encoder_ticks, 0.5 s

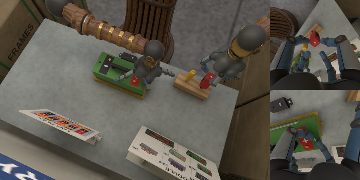R joints -1 88 -93 89 86 -90 60, 581 211 956, 4 -6 -100, 87 50 0, 18, tips 0 -19 162, 146 0 158, 0 19 163, -143 0 160. L joints 90 92 -78 122 98 -100 -61, 488 506 1091, 0 0 -100, 8 100 0, 57, tips 0 38 178, 38 0 178, 0 -38 178, -38 0 178. Torso joints 301. Base. Camera 941 303 1897, -29 -12 -95, -38 92 0
2032,3055,988,3057,3029,1026,2735,18,0,-19,162,146,0,158,0,19,163,-143,0,160,3073,3093,1166,3437,3163,916,1349,57,0,38,178,38,0,178,0,-38,178,-38,0,178,301,0,0,2048

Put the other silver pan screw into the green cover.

2045,3103,1026,3144,3080,989,2814,19,0,-19,162,146,0,158,0,19,163,-147,0,157,3073,3094,1167,3437,3165,915,1349,57,0,38,178,39,0,178,0,-38,178,-38,0,178,300,0,0,2048
